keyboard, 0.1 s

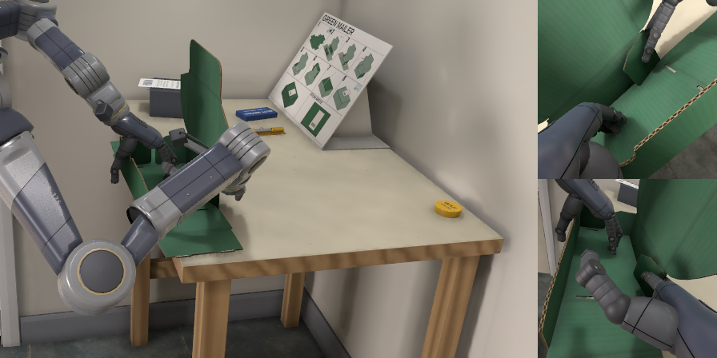R -75 571 1105, -31 95 3, 8 -1 100, 81, tips 106 54 50, 24 143 98, -5 157 96, -18 148 94, -39 123 85. L -204 571 1266, -2 100 0, -96 -2 -27, 95, tips 16 8 122, 21 -106 124, 3 -97 125, -12 -107 122, -28 -103 103. Base. Camera 1389, 4 40 92, 100 -9 0

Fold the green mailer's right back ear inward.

R> x4 index 1 -1 1 ring 0 -1 2 L> middle 1 -3 0
